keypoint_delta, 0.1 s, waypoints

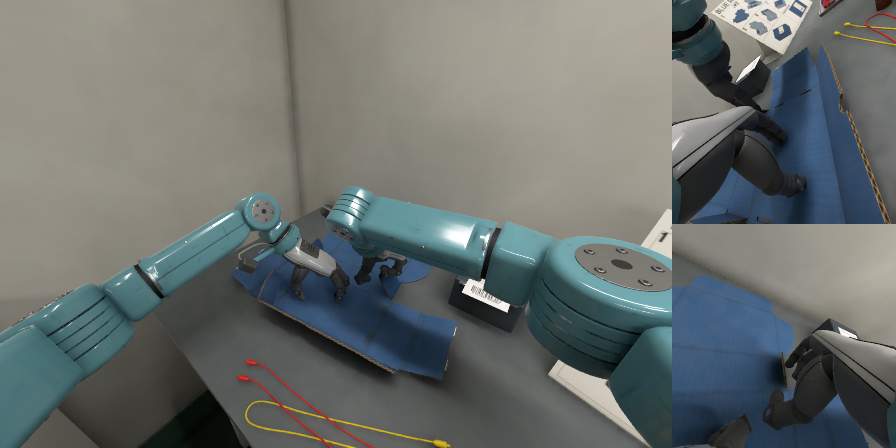R 90 399 430, -13 99 8, 90 8 43, 26, tips 17 18 106, 16 74 108, 6 44 75. L -36 427 409, 1 100 1, -100 1 2, 59, tips 15 -12 123, 20 -87 125, 4 -85 125. Base. Head 8 31. Camera 1244, 0 52 86, 100 0 0

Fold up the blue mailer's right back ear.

R504521505477492483464496516t499501500i499502500m500500500 L497525501492499497501501497t500502501i501502500m500500500 B500500500 E497501
